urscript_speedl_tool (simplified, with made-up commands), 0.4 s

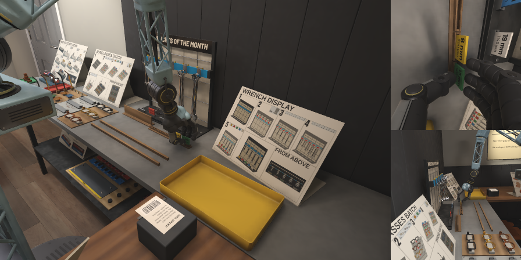R -34 543 905, 28 90 33, 58 -43 69, 14, tips 0 -11 175, 30 27 179, 0 26 178, -30 27 179. Camera 1437, 1 48 88, 100 -3 0

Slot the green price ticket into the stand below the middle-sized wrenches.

speedl(in_tool([0.000, 0.000, 0.000, 0.00, 0.00, 0.00]), a=5)
rq_move(255)
set_thumb([0.000, 0.029, -0.015])
set_index([0.000, 0.000, 0.000])
set_middle([0.000, -0.012, 0.005])
set_ring([0.000, 0.000, 0.000])
